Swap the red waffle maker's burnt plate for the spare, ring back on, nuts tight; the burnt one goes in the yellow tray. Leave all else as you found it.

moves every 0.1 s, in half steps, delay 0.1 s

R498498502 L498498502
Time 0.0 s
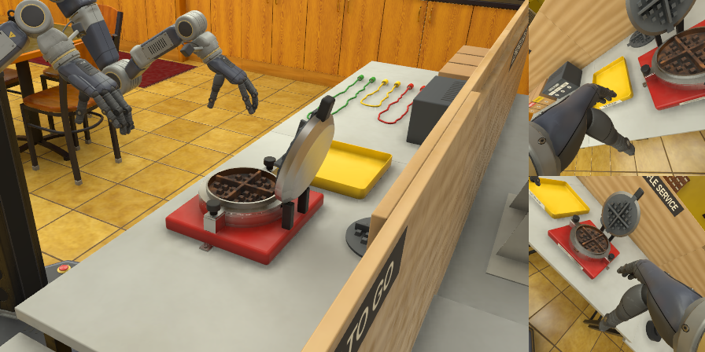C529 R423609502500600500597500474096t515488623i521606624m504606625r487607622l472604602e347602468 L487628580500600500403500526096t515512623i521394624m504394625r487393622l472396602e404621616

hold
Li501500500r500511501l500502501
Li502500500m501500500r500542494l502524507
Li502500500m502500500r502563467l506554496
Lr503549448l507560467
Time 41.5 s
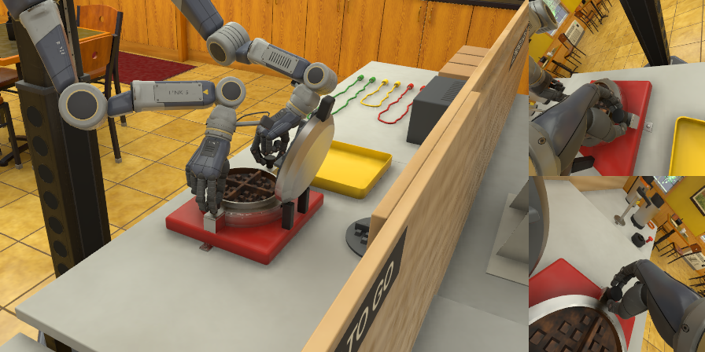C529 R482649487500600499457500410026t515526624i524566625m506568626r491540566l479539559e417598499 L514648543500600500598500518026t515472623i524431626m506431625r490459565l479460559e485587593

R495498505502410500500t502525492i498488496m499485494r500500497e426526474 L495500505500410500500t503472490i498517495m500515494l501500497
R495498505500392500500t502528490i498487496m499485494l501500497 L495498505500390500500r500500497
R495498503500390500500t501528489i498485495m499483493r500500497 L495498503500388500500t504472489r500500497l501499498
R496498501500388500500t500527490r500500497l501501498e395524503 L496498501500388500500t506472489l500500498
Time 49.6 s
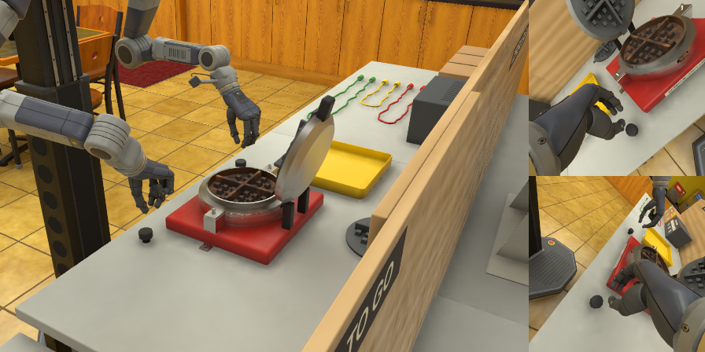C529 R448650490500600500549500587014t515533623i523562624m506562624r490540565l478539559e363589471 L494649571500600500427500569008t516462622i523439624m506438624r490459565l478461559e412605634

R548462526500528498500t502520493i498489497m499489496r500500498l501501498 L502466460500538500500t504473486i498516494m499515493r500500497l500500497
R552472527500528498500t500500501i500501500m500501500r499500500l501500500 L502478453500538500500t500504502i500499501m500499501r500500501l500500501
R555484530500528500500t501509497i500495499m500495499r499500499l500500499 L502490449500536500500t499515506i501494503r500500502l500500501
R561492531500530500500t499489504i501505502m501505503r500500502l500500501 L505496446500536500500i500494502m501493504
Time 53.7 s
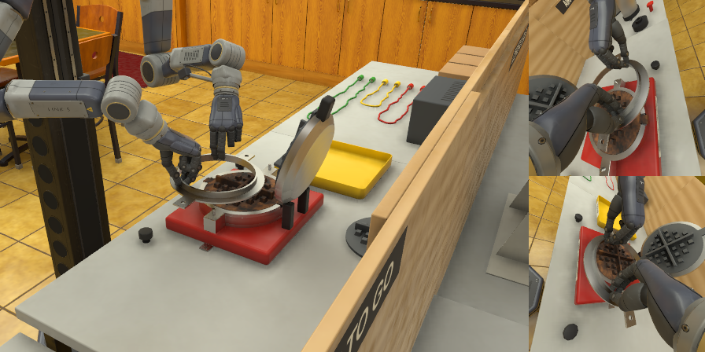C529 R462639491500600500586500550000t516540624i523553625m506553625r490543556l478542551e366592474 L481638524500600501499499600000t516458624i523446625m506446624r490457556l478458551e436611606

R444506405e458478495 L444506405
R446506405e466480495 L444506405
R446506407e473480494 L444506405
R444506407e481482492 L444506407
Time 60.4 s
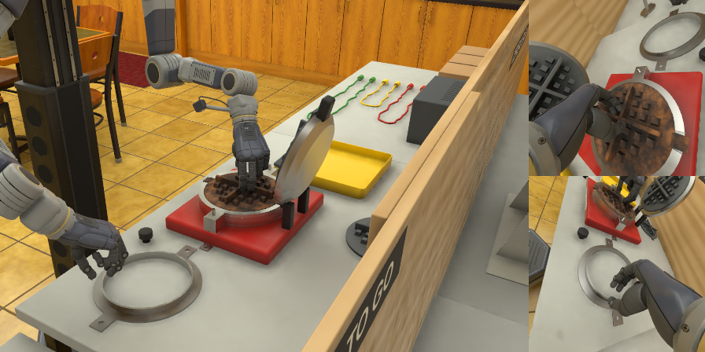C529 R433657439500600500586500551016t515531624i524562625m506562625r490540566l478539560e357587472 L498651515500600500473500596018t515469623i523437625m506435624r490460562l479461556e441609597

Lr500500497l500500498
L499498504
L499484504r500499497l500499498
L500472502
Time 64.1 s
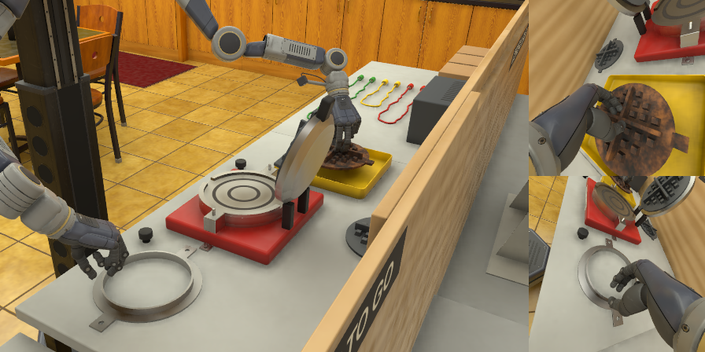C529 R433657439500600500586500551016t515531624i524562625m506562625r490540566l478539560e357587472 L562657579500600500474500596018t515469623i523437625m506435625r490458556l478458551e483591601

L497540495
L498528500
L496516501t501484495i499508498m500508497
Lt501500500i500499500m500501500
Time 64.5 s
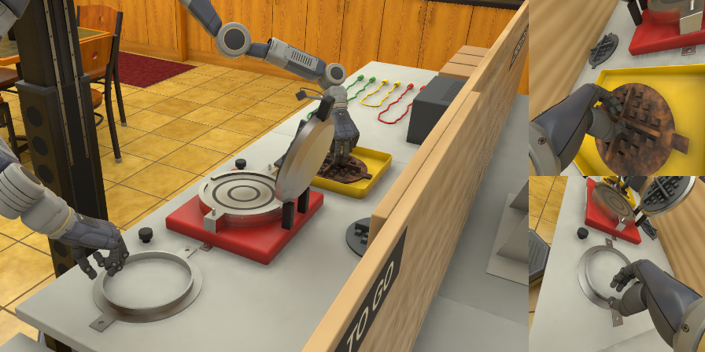C529 R433657439500600500586500551016t515531624i524562625m506562625r490540566l478539560e357586472 L562666577500600499474501596018t515469623i523437625m507435625r490457556l478458551e486588603

Lt500502500i500498500m500498500r500501500
Lt500502500i500497500m499497500
Lt500503500i500496500m500496500
Lt500507500i500492500m500493500r500501502l500501501
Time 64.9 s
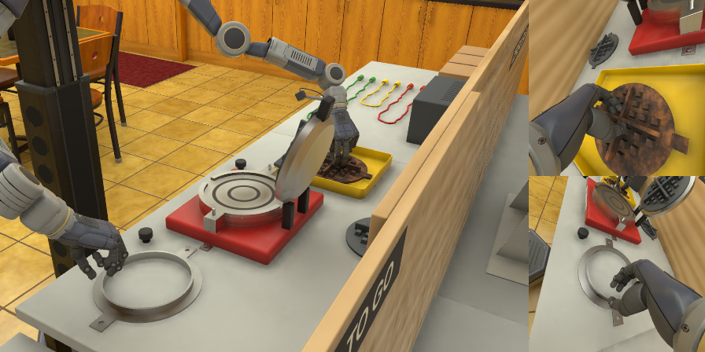C529 R433657439500600500586500551016t515531624i524562625m506562625r490540566l478539560e357586472 L561666578500600500474500596023t515472623i523436625m506432625r490458556l478458551e486588603

Lt501509500i501490500m500493500l501503503
Lt500509501i501491501m500494501r500501506l500501504
Li501498501r500501504l500501503
Lt500503501m500500501r500501507l501501506
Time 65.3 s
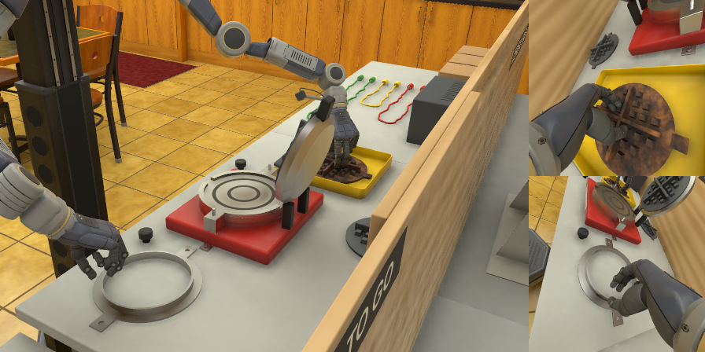C529 R433657439500600500586500551016t515531624i524562625m506562625r490540566l478539560e357586472 L561665577500600500474500596039t515479624i524425625m506425626r490459561l478460555e486588603

Lt501494500i500502500m500503499r500500504
Lt501486498i499505499m500507498r500499500l501500501
Lt501481496i499508498m500509497r500500497l500500497
L498500502t500505501i500499500m500499501r500501502l500500501
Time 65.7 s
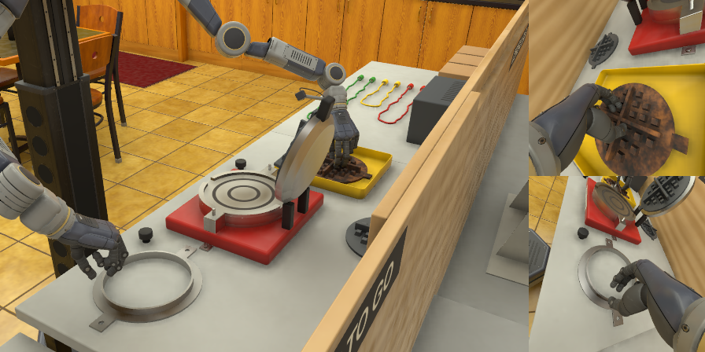C529 R433657439500600500586500551016t515531624i524562625m506562625r490540566l478539560e357586472 L561666578500600500474500596027t515472623i523429625m506430624r490459564l479461558e486588603

L498488502t500510502r500500502l500500502
L498476502t501511502r500500502l500500502
L495462497t500504500m500499500r500500501l500500501
L490444490t500500499
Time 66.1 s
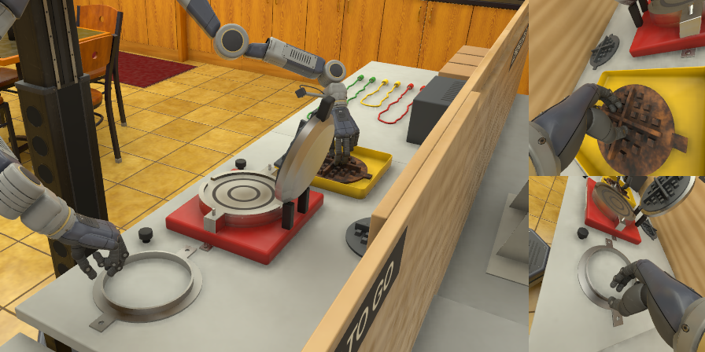C529 R433657439500600500586500551016t515531624i524562625m506562625r490540566l478539560e357586472 L561662578500600500474500596038t515480625i524427625m506427625r490460565l479461559e485590603

L476446468
L458466436t500499500i500501500
L451482422
L456486427
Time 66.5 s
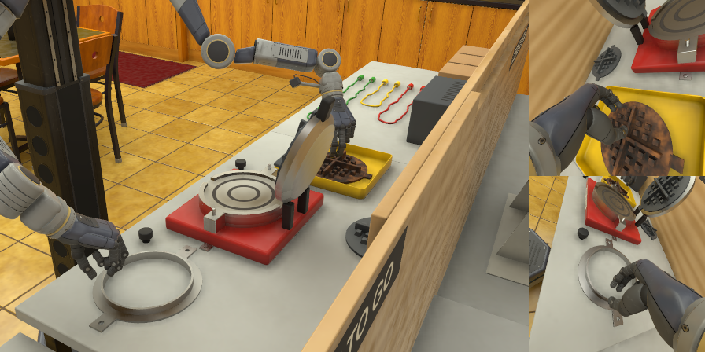C529 R433657439500600500586500551016t515531624i524562625m506562625r490540566l478539560e357586472 L554653565500600500474500596036t515479624i524428625m506428625r490460566l479461560e474597595

L465488442
L476492460
L486496481
L495498495
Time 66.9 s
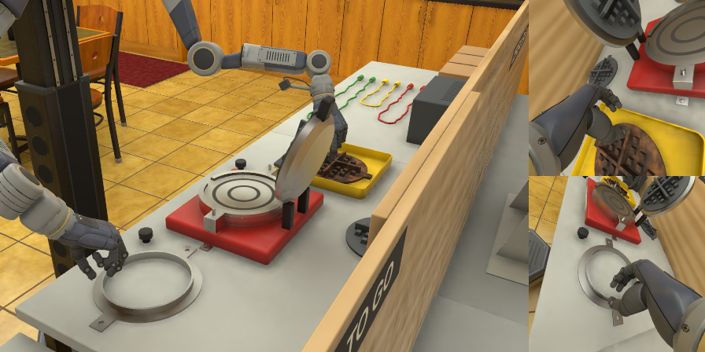C529 R433657438500600500586500551016t515531624i524562625m506562625r490540566l478539560e357586472 L548651556500600500474500596036t515479624i524428625m506428625r490460566l479461560e469599592

hold
hold
hold
B503500500
B510501500
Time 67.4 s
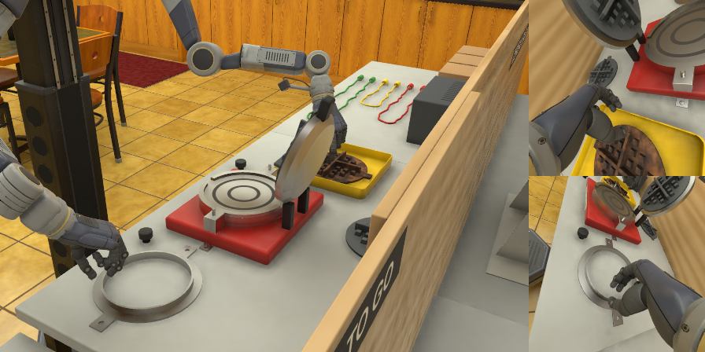C529 R433657439500600500586500551016t515531624i524562625m506562625r490540566l478539560e357586472 L548651556500600500474500596036t515479624i524428625m506428625r490460566l479461560e469599592

B520501500
B530502500
B539503501
B546504501
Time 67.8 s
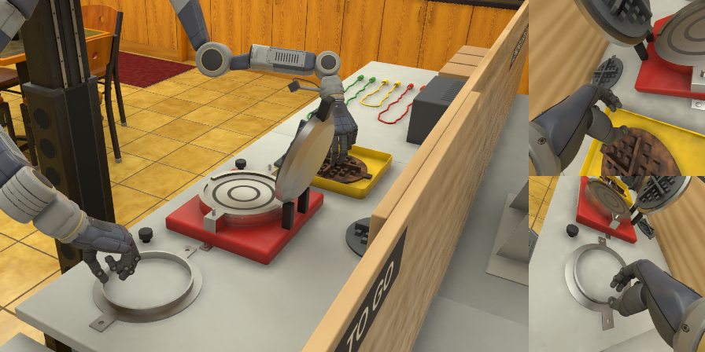C529 R444657433500600500586500551016t515531624i524562625m506562625r490540566l478539560e369586466 L559651550500600500473500596036t515479624i524428625m506428625r490460566l479461560e481599587

B550503501
B551503500
B550503500
B547504501
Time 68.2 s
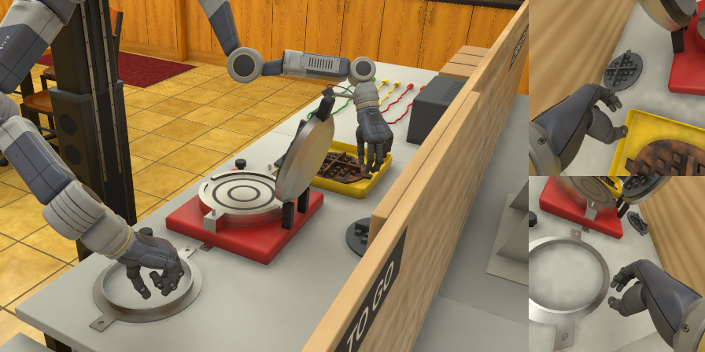C529 R463657425500600500586500551016t515531624i524562625m506562625r490540566l478539560e384586459 L578651542500600500473500596036t515479624i524428625m506428625r490460566l479461560e496599580

B542503501
B535503500
B526502500
B516501500
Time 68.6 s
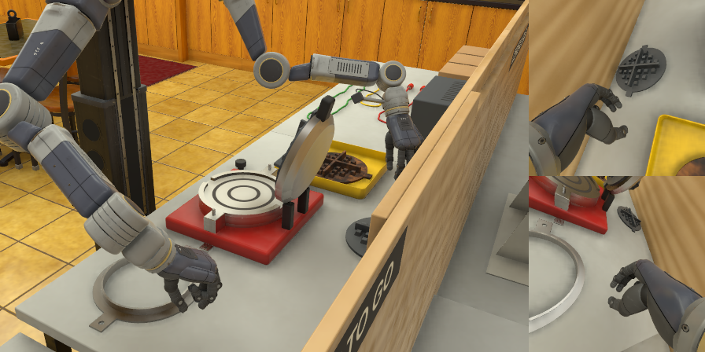C529 R479657417500600500586500551016t515531624i524562625m506562625r490540566l478539560e401586451 L594652535500600500473500596036t515479624i524428625m506428625r490460566l479461560e513599572

hold
hold
hold
hold
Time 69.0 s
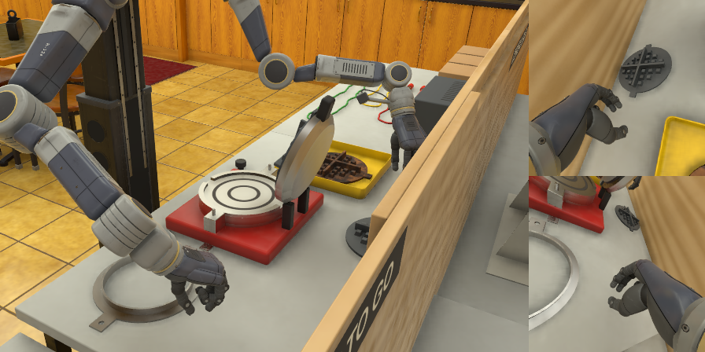C529 R480657417500600500586500551016t515531624i524562625m506562625r490540566l478539560e404587449 L595651534500600500473500596036t515479624i524428625m506428625r490460566l479461560e516599570

hold
hold
hold
hold
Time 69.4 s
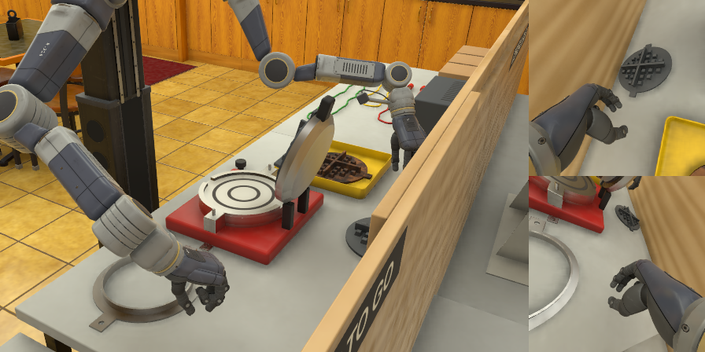C529 R481657416500600500586500551016t515531624i524562625m506562625r490540566l478539560e405586449 L596651534500600500473500596036t515479624i524428625m506428625r490460566l479461560e516599570

hold
hold
L497504485
L498510463
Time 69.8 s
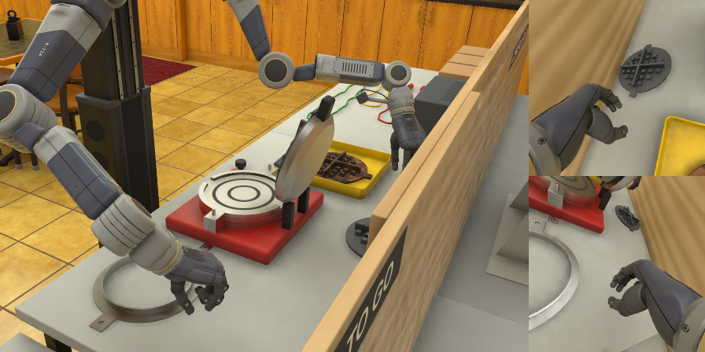C529 R481657416500600500586500551016t515531624i524562625m506562625r490540566l478539560e405586449 L595652532500600500473500596036t515479624i524428625m506428625r490460566l479461560e516599570

L493514435
L488518418t500497500i500503500m500503500
L478520408500502500500t501491498i500504499m500504499r500500499l500500499
L472518406t500497500i500502500m500502500r499500500l501500500
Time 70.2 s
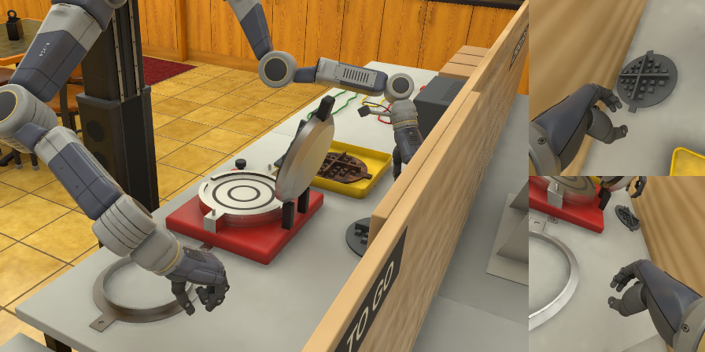C529 R481657416500600500586500551016t515531624i524562625m506562625r490540566l478539560e405586449 L594655518499600500473500596033t515477624i524430625m506429625r490460566l479461560e517597566

L461514410t500491498i500504499m500504499r500500499l500500499
L456510417498500498500t499503501i500498501m500499501r500500501l500500501
L456510427i500499501m500499501
L464508439t500505501
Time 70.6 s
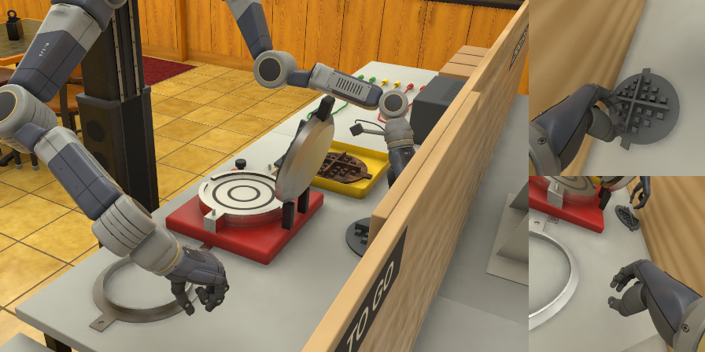C529 R481657416500600500586500551016t515531624i524562625m506562625r490540566l478539560e405586449 L584659496500600500474500597028t515474624i524431626m506431625r490460566l479461560e514595559

L474504458
L483502474
L492500488
hold
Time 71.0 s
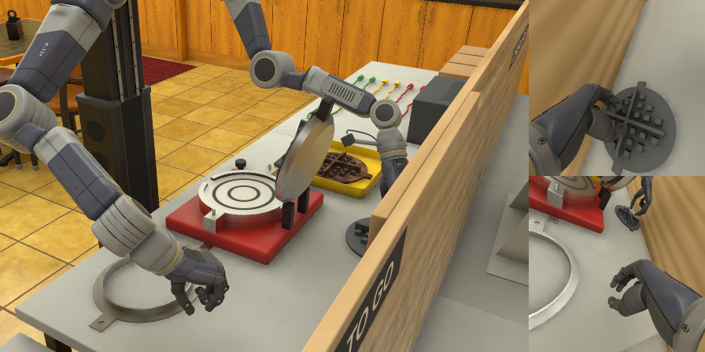C529 R481657416500600500586500551016t515531624i524562625m506562625r490540566l478539560e405586449 L580660489500600500474500597030t515476624i524431626m506431626r490460567l479461560e513594556

L499498504
hold
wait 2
L497508504
L497520504
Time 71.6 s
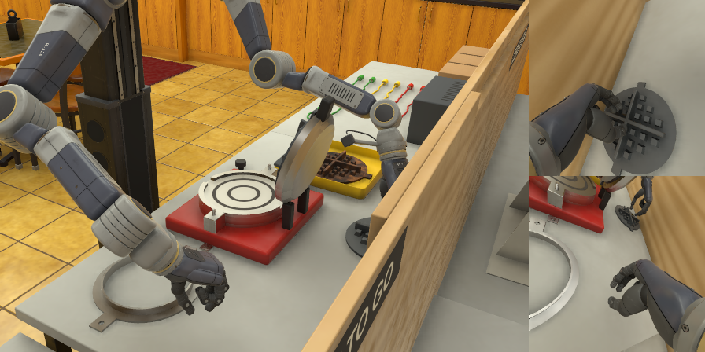C529 R481657416500600500586500551016t515531624i524562625m506562625r490540566l478539560e405586449 L581660489500600500474500597030t515476624i524431626m506431626r490460567l479461560e513594556

L499524504
L499524504
L499522504
L500518502
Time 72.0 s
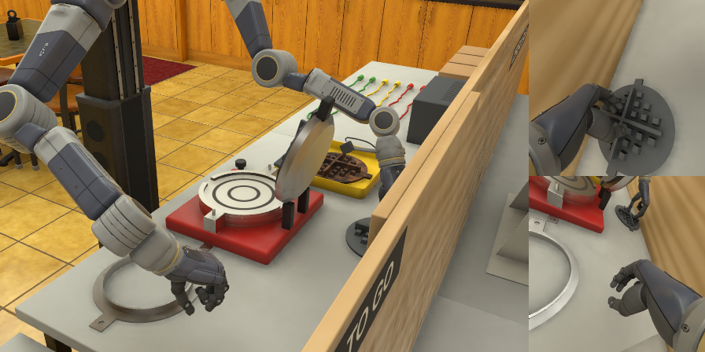C529 R481657416500600500586500551016t515531624i524562625m506562625r490540566l478539560e405586449 L580665489500600500474500597030t515476624i524431626m506431626r490460567l479461560e514594556

L498510502
Li500499500
Lt500495500i500506500m500506500
hold
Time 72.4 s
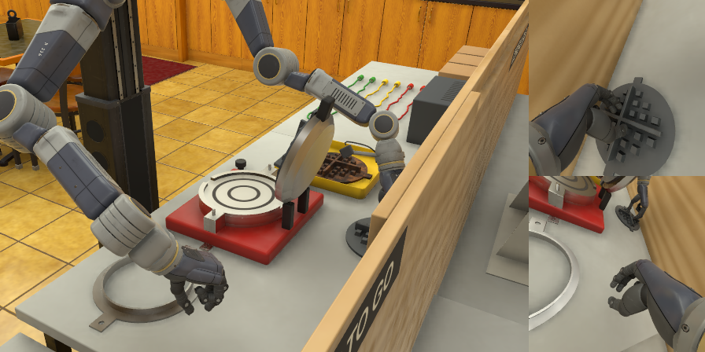C529 R480657416500600500586500551016t515531624i524562625m506562625r490540566l478539560e405586449 L581666489501600500474501597030t515476624i523431626m506431626r490460567l479461560e516592556

Li500506500m500506500
Lt500495500i500502499m500500499
Lt500493498i500504499m500504498r500500499l500500499
Lt502480494i499510497m499511496r500500497l500500497
Lt503469488i498517494m499517493l501500497
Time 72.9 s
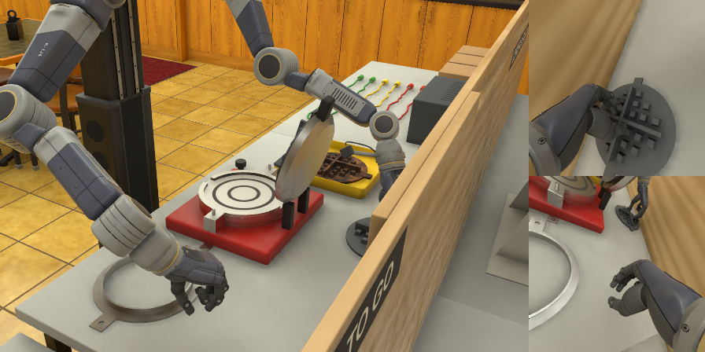C529 R481657416500600500586500551016t515531624i524562625m506562625r490540566l478539560e405586449 L581666488501600500474501597023t515473624i524436626m507434626r490460566l479461560e516593556

Lt504467486i497518493m499517492r500500497l501499497
Lt504467486r500500497l501499497
Lm498516493r500500497
R500498502 Lr500500497l500500498
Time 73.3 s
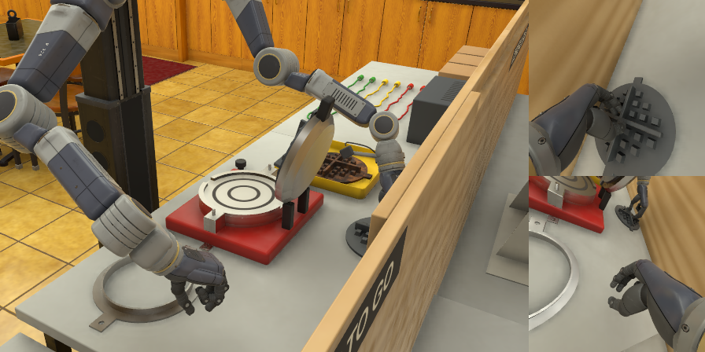C529 R481657416500600500586500551016t515531624i524562625m506562625r490540566l478539560e405586449 L581667489500600499474501597017t515470624i522438625m508437625r490460562l479460556e516593556

Lr500500497l500500498
hold
L497500505r500499498l500499498
L497492505
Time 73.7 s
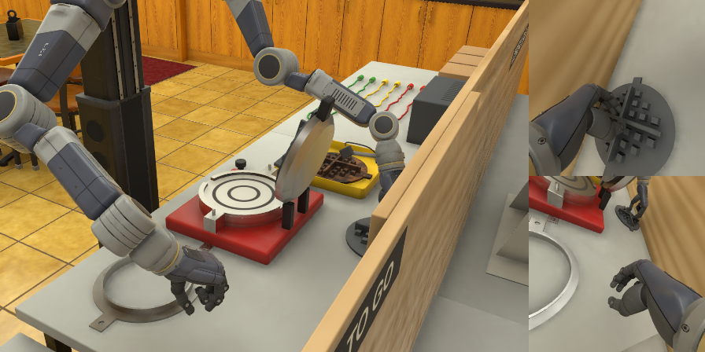C529 R481657416500600500586500551016t515531624i524562625m506562625r490540566l478539560e405586449 L581667489500600499474501597017t515470624i522438625m507437625r490460559l479460553e516593556

L497482504
L498470502m498517492r499499499l500499499
L503462505
L507464514
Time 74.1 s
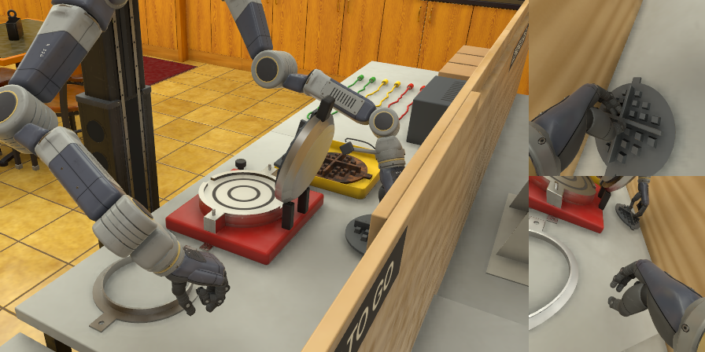C529 R481657416500600500586500551016t515531624i524562625m506562625r490540566l478539560e405586449 L581663489500600500474500597017t516470624i522438625m506437625r490459557l478458551e513594557

L516462530t503468486r500499499
L529462549
L534464564
L534464572
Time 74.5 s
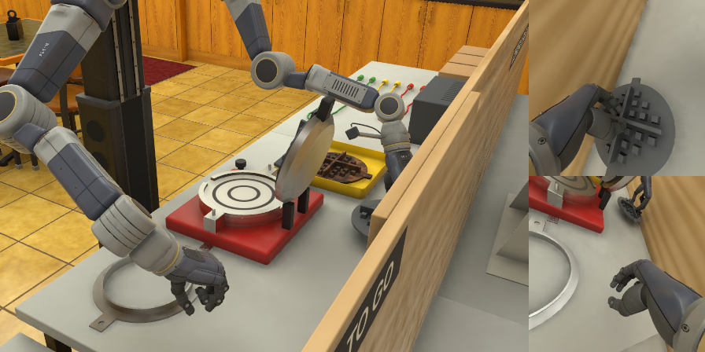C529 R481657416500600500586500551016t515531624i524562625m506562625r490540566l478539560e405586449 L585657497500600500474500597017t516470624i522438625m506437625r490458556l478458551e514596559

L533460578e511500515
L530456584
L523454586
L521452586t502468486r500499499
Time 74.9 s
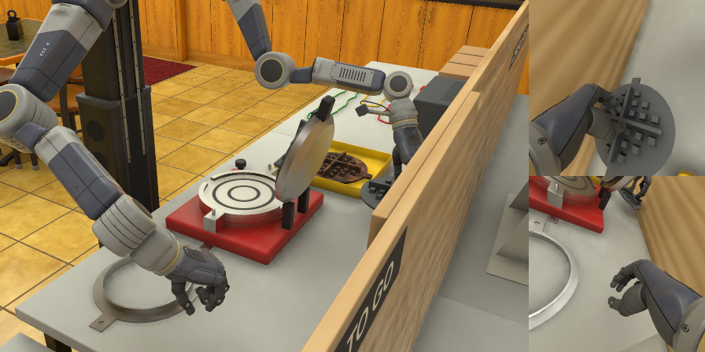C529 R481657416500600500586500551016t515531624i524562625m506562625r490540566l478539560e405586449 L592649514500600499474501597017t516470624i522438625m506438625r490458556l478458551e515597563

L519456577
L515464564
L511472547
L508478532
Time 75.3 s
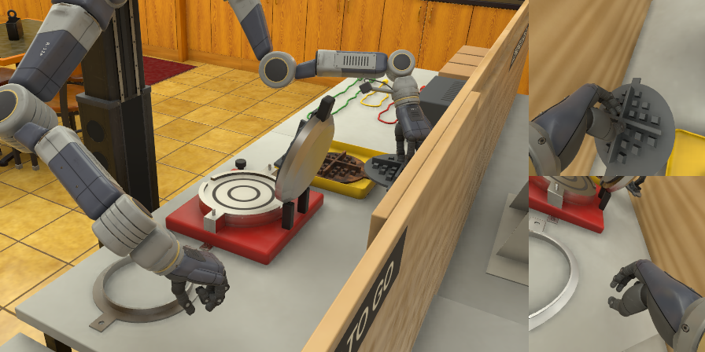C529 R481657416500600500586500551016t515531624i524562625m506562625r490540566l478539560e405586449 L596642530500600500474501597017t515470624i522438625m506437625r490457556l478458551e517598568

L502484519
L500490510
Lt501468486i500516494
hold
